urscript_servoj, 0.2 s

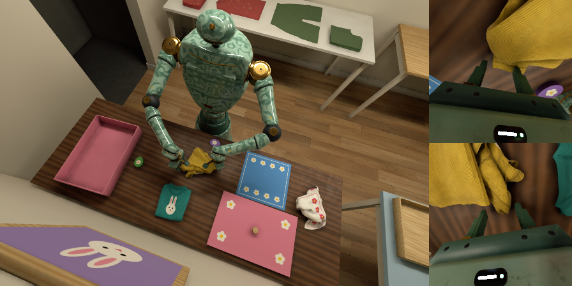R joints 73 9 -83 59 100 -88 -16, 551 -35 35, 0 14 -99, 100 1 0, 60. L joints 75 35 -94 92 99 -90 36, 475 174 30, -1 0 -100, -76 -65 1, 56. Torso joints 343. Base. Camera 837 231 1124, -41 -10 -90, -33 94 5
servoj([1.2743, 0.1606, -1.4563, 1.0248, 1.7481, -1.5403, -0.2730]) # right
rq_move(116) # right
servoj([1.3121, 0.6109, -1.6334, 1.5989, 1.7207, -1.5717, 0.6336]) # left
rq_move(125) # left
set_torso([0.343])
set_base([0.000, 0.000, 0.0000])

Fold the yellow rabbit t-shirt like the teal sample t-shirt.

servoj([1.2589, 0.1495, -1.4563, 1.0015, 1.7282, -1.5174, -0.2927]) # right
servoj([1.2930, 0.6034, -1.6348, 1.5820, 1.6948, -1.5513, 0.6222]) # left
set_base([0.000, 0.000, 0.0002])
